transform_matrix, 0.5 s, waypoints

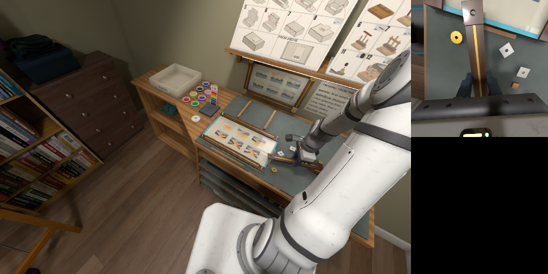R 464 -129 891, 0 0 -100, 100 4 0, 29. Base. Camera -5 173 1526, 59 19 -78, 30 -95 0
matrix: -0.042 0.999 0.003 0.464 0.999 0.042 -0.003 -0.129 -0.004 0.003 -1.000 0.891; gripper: 0.029
base: 0.000 0.000 0.000

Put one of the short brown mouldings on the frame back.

matrix: -0.842 0.539 0.003 0.490 0.539 0.842 0.001 -0.049 -0.001 0.003 -1.000 0.911; gripper: 0.019
